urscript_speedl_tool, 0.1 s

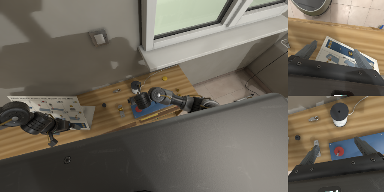R -47 676 324, -19 85 49, 94 0 35, 108. L -452 669 102, 0 100 0, -97 0 -24, 110. Base. Camera 850, 0 90 44, 100 0 0

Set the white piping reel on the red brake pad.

speedl(in_tool([0.118, 0.081, 0.208, 0.13, 0.03, -0.17]), a=5) # right
rq_move(5) # right
speedl(in_tool([0.000, 0.000, 0.000, 0.00, 0.00, 0.00]), a=5) # left
rq_move(0) # left
set_base([0.000, 0.000, 0.00])
